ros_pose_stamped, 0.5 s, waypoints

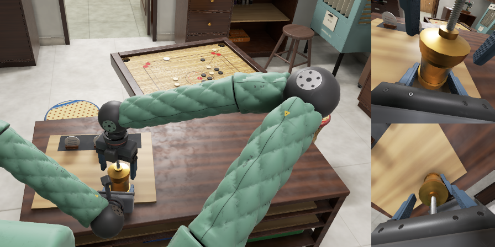R 551 -263 108, 0 0 -100, -61 -79 0, 89. L 551 -263 26, 85 -31 -42, -34 -94 0, 67. Camera -200 -153 904, 72 -30 -63, -34 -94 7
right_pose: {position: {x: 0.5515, y: -0.2628, z: 0.1075}, orientation: {x: -0.946, y: 0.325, z: 0.001, w: 0.000}}
right_gripper: {position: 0.0886}
left_pose: {position: {x: 0.5509, y: -0.2635, z: 0.0258}, orientation: {x: 0.831, y: -0.147, z: 0.529, w: 0.093}}
left_gripper: {position: 0.0666}

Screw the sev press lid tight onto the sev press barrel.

right_pose: {position: {x: 0.5515, y: -0.2635, z: 0.1073}, orientation: {x: -0.972, y: -0.234, z: -0.002, w: 0.001}}
left_pose: {position: {x: 0.5510, y: -0.2633, z: 0.0262}, orientation: {x: 0.831, y: -0.146, z: 0.529, w: 0.094}}
left_gripper: {position: 0.0574}
